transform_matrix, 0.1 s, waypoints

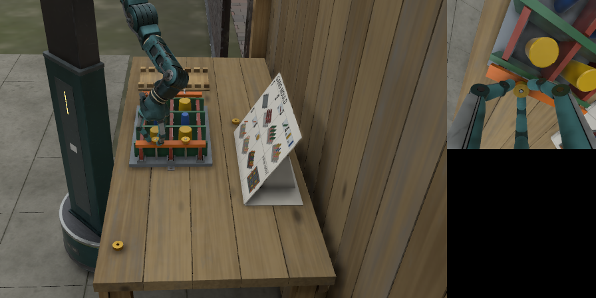R -116 -442 105, 0 0 -100, 70 -71 0, 27, tips 0 -22 152, 18 10 152, -19 11 153. Base. Camera -1028 -1502 1054, 63 52 -58, 66 -75 5
matrix: 0.715 0.699 0.003 -0.116 0.699 -0.715 0.003 -0.442 0.004 0.000 -1.000 0.105; gripper: 0.027; thumb: 0.000 -0.022 0.152; index: 0.018 0.010 0.152; middle: -0.019 0.011 0.153
base: 0.000 0.000 0.000

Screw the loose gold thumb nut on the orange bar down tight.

matrix: 0.715 0.699 0.001 -0.117 0.699 -0.715 0.003 -0.442 0.003 -0.001 -1.000 0.104; gripper: 0.037; thumb: 0.000 -0.029 0.152; index: 0.025 0.015 0.152; middle: -0.026 0.014 0.152
